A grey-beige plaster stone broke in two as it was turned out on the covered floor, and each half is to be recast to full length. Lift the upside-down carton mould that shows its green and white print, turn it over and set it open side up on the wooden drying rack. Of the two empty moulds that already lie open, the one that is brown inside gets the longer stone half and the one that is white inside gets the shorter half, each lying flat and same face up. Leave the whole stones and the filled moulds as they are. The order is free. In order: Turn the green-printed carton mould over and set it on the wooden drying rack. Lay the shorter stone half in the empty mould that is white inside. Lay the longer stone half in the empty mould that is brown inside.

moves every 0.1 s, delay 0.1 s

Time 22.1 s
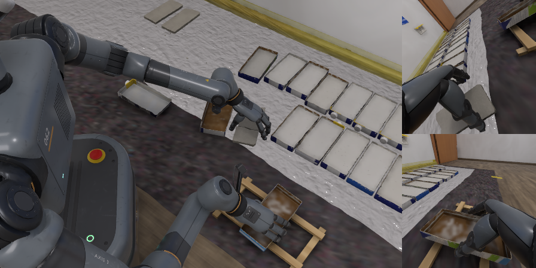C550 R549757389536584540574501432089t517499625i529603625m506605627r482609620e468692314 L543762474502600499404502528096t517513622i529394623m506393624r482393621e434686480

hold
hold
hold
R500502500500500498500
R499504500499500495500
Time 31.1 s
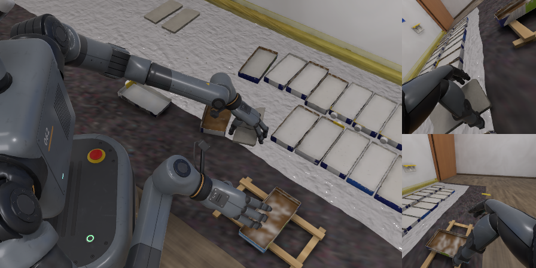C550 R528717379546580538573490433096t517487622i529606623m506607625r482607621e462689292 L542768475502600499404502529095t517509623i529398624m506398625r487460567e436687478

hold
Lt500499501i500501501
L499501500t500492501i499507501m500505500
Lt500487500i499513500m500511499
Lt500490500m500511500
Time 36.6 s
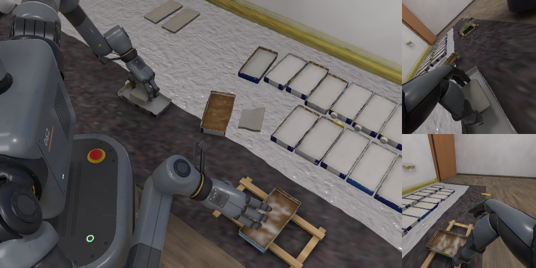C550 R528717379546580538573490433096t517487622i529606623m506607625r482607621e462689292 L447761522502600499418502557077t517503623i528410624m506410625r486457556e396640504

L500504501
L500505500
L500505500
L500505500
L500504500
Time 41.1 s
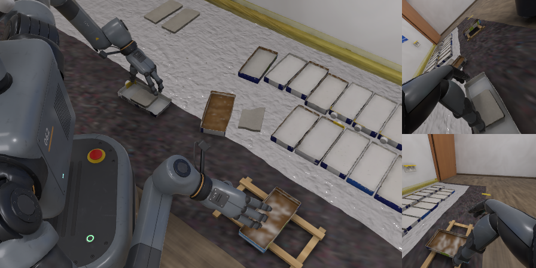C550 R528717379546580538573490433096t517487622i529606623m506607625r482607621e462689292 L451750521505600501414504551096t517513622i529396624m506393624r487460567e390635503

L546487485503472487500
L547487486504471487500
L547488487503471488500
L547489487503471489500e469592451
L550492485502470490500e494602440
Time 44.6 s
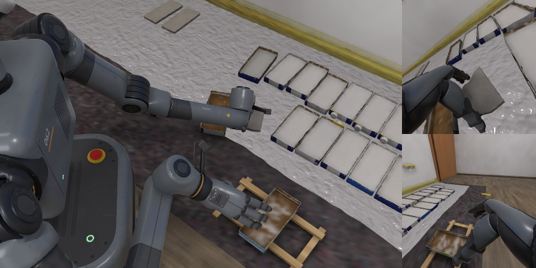C550 R528717379546580538573490433096t517487622i529606623m506607625r482607621e462689292 L543767496500600502477502403096t517513622i529396624m506393624r487460567e453693450

L501506499
L500505500
L500500500
L499499500
hold
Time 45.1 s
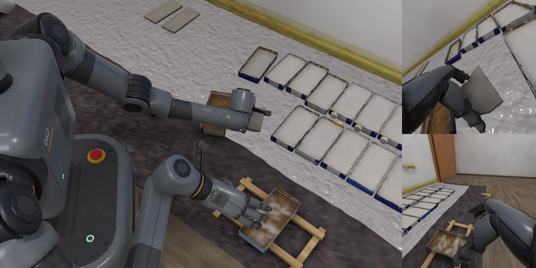C550 R528717379546580538573490433096t517487622i529606623m506607625r482607621e462689292 L543768496500600502477502403096t517513622i529396624m506393624r487460567e454692449

hold
L500500500
hold
Lt500495502i500502501m500503500
Lt500490502i499508501m500509500
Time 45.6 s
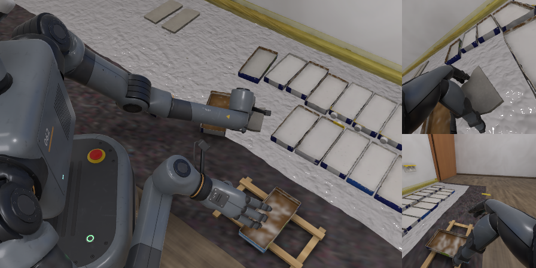C550 R528717379546580538573490433096t517487622i529606623m506607625r482607621e462689292 L543768496500600502477502403096t517513622i529396624m506393624r487460567e454692449

Lt500487501i499511500m500512500
Lt500489501i499512500m500513500
Lt500501500i500496499m500513500
Lt500494501i500502500m500501500
Lt500485502i500506501m500503501r500500498
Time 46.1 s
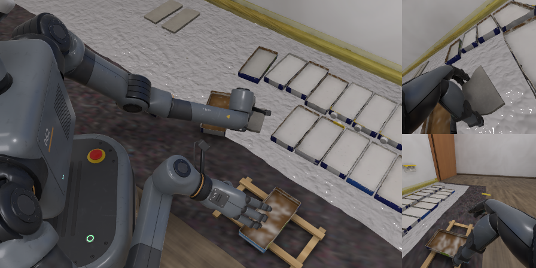C550 R528717379546580538573490433096t517487622i529606623m506607625r482607621e462689292 L543768496500600502477502403087t517507623i528403624m506405624r487460567e454692449

Lt501474501i499512501m500505500r500500497
Lt501475501i499511501m500510500
Li499512501r500500497
Lm500511500r500500497
hold
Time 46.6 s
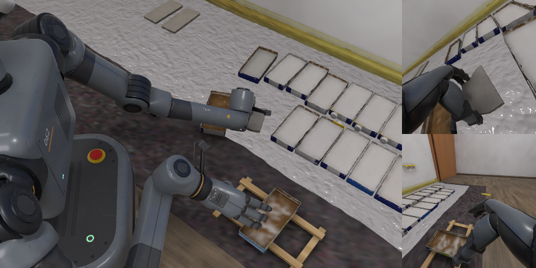C550 R528717379546580538573490433096t517487622i529606623m506607625r482607621e462689292 L543768496500600502477502403083t516503623i528404624m506403624r487460563e454692449

Lr500500497
L499500500
L499494500
L500485499r500499497
L500473498
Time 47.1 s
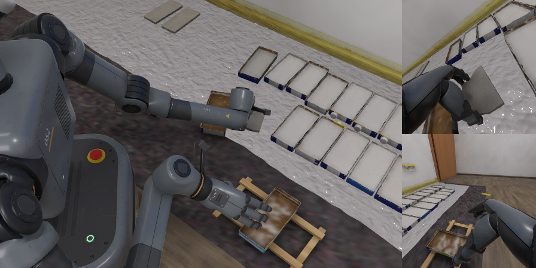C550 R528717379546580538573490433096t517487622i529606623m506607625r482607621e462689292 L543767496500600501477501403083t516503623i528404624m506403624r487459560e453693450

L496467499
L485470502500499499500
L471476505500497499500t502478501r500499499
L455485509500496499500
L446491512500495498500
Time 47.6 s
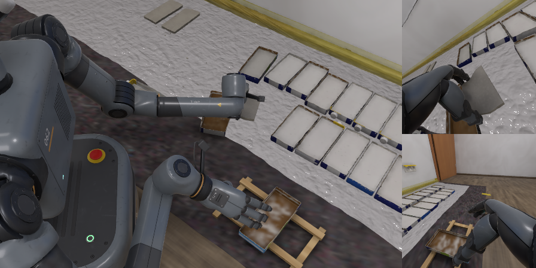C550 R528717379546580538573490433096t517487622i529606623m506607625r482607621e462689292 L534752497502600502479502402083t516503623i528404624m506403624r487458557e442699450

L447498512499495498500
L456502509499496499500
L470512506500497500500
L484519504
L494519501
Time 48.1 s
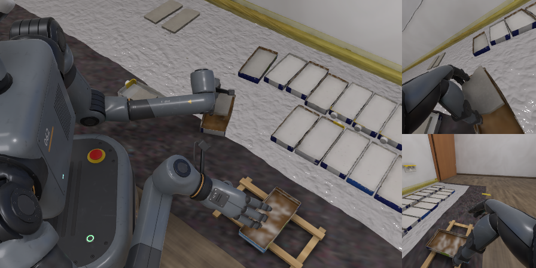C550 R528717379546580538573490433096t517487622i529606623m506607625r482607621e462689292 L512754502504600501486502401083t516503623i528404624m506403625r486458556e420706449

L498513500
L500506500
L500502500500500499500
Lt503478501e498499503
hold
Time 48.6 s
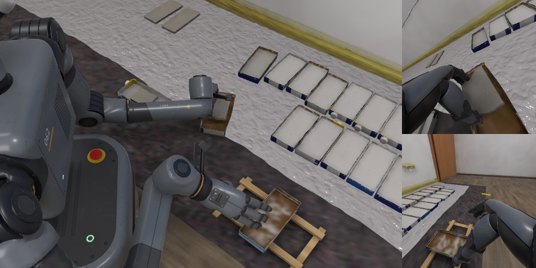C550 R528717379546580538573490433096t517487622i529606623m506607625r482607621e462689292 L511759502505600501486502401083t516503623i528404624m506403625r486458556e419706449

hold
hold
L502501500
L503502500
L502503500
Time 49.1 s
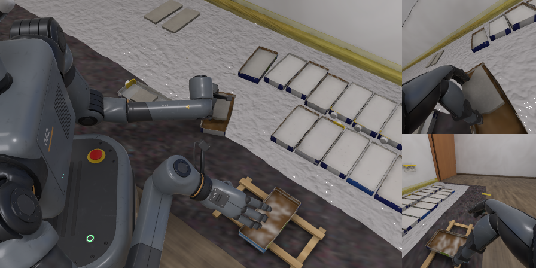C550 R528717379546580538573490433096t517487622i529606623m506607625r482607621e462689292 L511760502505600501486502401083t517503623i528404624m506404625r486458556e419706449

L500504500
L500505500
L500505499
L501505499
L500505500
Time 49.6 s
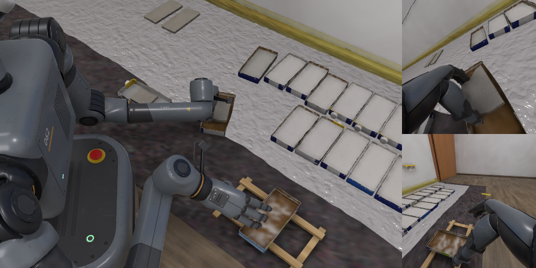C550 R528717379546580538573490433096t517487622i529606623m506607625r482607621e462689292 L512762502505600501486502401083t517503623i528404624m506404625r486458556e420706449

L500505500
L500505500
L500505500
L500505500
L500505500
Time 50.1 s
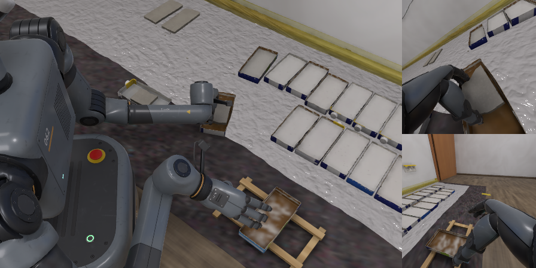C550 R528717379546580538573490433096t517487622i529606623m506607625r482607621e462689292 L512766502505600501486502401083t517503623i528404624m506404625r486458556e420706449

L500505500
L500505500t500478501
L500504500
L500499500
L499499500
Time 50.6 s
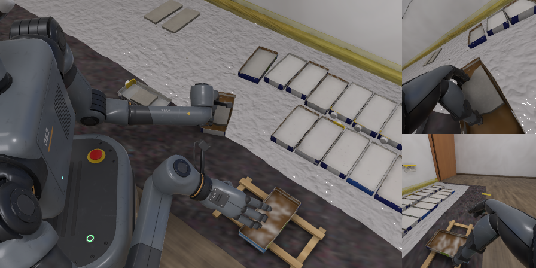C550 R528717379546580538573490433096t517487622i529606623m506607625r482607621e462689292 L512767502505600501486502401083t517503623i528404624m506404624r486458556e421706449

hold
hold
hold
hold
L500500500t501486501i499507501m500506500
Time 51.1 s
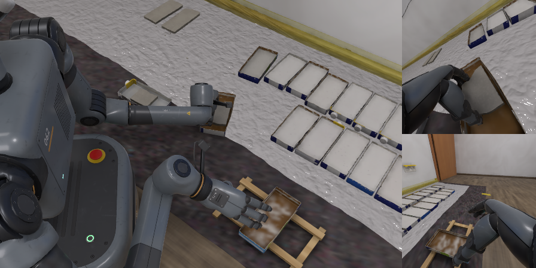C550 R528717379546580538573490433096t517487622i529606623m506607625r482607621e462689292 L512767502505600501486502401083t516503623i528404624m506404624r486458556e421706449

Lt500498500i500501500m500501500
Lt500501500i500499500m500499500
Lt500501500i500498500m500499500
Lt500501500i500498500m500498500
Lt500502500i500497500m500497500
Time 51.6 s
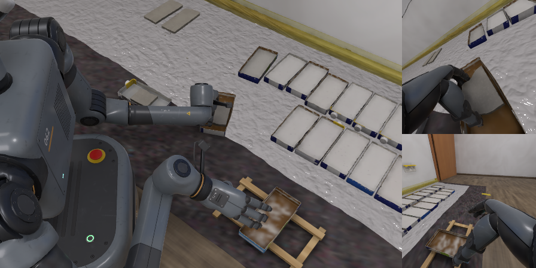C550 R528717379546580538573490433096t517487622i529606623m506607625r482607621e462689292 L512767502505600501486502401087t516505623i528402624m506402624r486458556e421706449

Lt501506499i501494500m500492500r500501503
Lt501508499i501493499m500491500r500502506
Lt501506499m500494500r500503507
Lm500497500r500501506
Lr500500505
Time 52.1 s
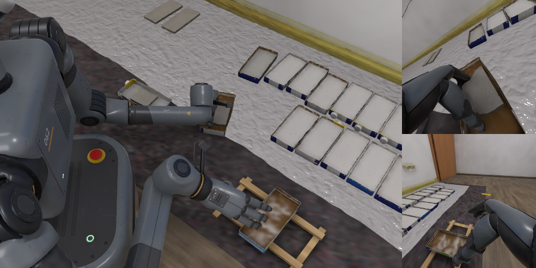C550 R528717379546580538573490433096t517487622i529606623m506607625r482607621e462689292 L512767502505600501486502401096t517514622i529396624m506393625r487460563e421706449

Lt500499500
L500497500m500499500
L500491500
L500484500
L500478500
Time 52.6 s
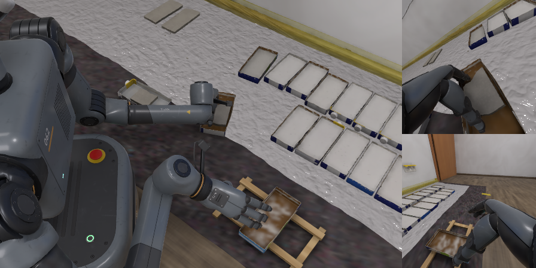C550 R528717379546580538573490433096t517487622i529606623m506607625r482607621e462689292 L512765502505600501486502401096t517513622i529397625m506392625r487460566e420706449

L499472499m500501500
L497465498502500498500e489500505
L494460496505500493500e479501505
L488459492509500487500e464501502
L483461489511500483500e455501496
